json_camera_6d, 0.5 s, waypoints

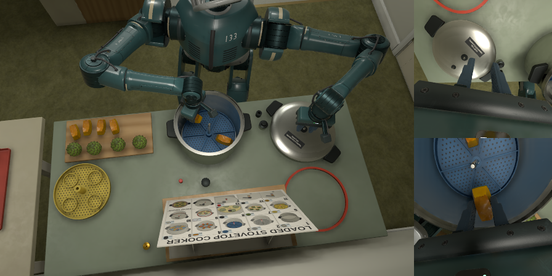R -49 -85 1103, -2 34 94, -40 86 -31, 29. L 345 -33 1016, -2 34 94, -99 -12 3, 32. Base. Camera 1962, 1 -34 -94
{"right": {"position": [-0.049, -0.085, 1.103], "rotation": [0.916, 0.382, -0.122, -0.400, 0.861, -0.314], "gripper": 0.029}, "left": {"position": [0.345, -0.033, 1.016], "rotation": [-0.124, 0.933, -0.337, -0.992, -0.122, 0.027], "gripper": 0.032}, "base": [0.000, 0.000, 0.000]}

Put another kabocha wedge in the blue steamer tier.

{"right": {"position": [-0.049, -0.067, 1.152], "rotation": [0.917, 0.380, -0.124, -0.399, 0.861, -0.315], "gripper": 0.021}, "left": {"position": [0.345, -0.033, 1.016], "rotation": [-0.124, 0.933, -0.337, -0.992, -0.122, 0.027], "gripper": 0.032}, "base": [0.000, 0.000, 0.000]}
